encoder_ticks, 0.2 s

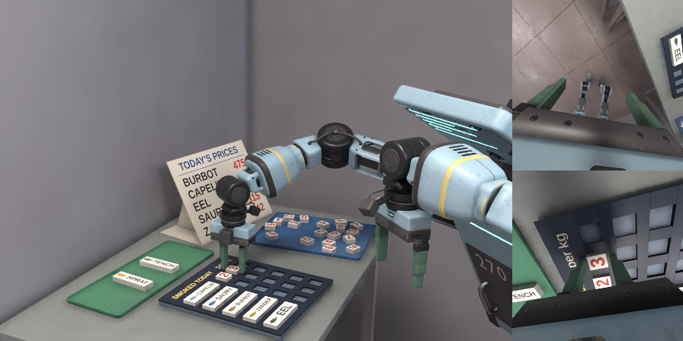R joints -38 129 43 70 115 -70 -34, 575 -479 34, 0 0 -100, -68 74 0, 43. L joints 145 23 -89 101 -63 96 -100, 428 62 249, 0 0 -100, 0 -100 0, 110. Torso joints 392. Base. Camera 1025 956 741, -32 -90 -28, -94 33 0
1612,3515,2542,2847,3353,1248,1662,43,3701,2313,1037,3202,1332,3144,910,110,392,0,0,2048

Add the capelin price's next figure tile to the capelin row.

1612,3515,2542,2847,3354,1248,1662,48,3701,2313,1037,3203,1332,3144,910,110,392,0,0,2048
